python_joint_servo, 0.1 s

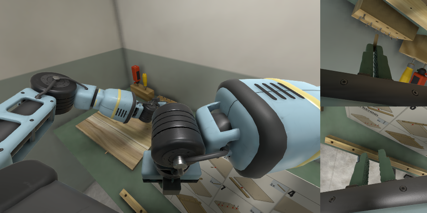R joints 132 4 -94 118 -78 80 -88, 300 47 183, 1 1 -100, 34 -94 -1, 18. L joints 118 33 -122 91 9 -49 -58, 715 208 98, 91 -1 -42, -8 98 -19, 4. Torso joints 407. Base. Head 20 40. Camera 193 29 532, 72 26 -64, 34 -94 0
right.servo_j([2.307, 0.078, -1.642, 2.060, -1.361, 1.396, -1.532])
right.gripper.move(0.018)
left.servo_j([2.067, 0.584, -2.125, 1.586, 0.151, -0.863, -1.004])
left.gripper.move(0.004)
torso.move(0.407)
base.move(0.000, 0.000, 0.000)
head.move(0.350, 0.698)

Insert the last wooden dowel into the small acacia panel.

right.servo_j([2.309, 0.077, -1.641, 2.060, -1.360, 1.397, -1.531])
left.servo_j([2.069, 0.674, -2.087, 1.725, 0.196, -0.904, -0.940])
left.gripper.move(0.000)
head.move(0.348, 0.699)
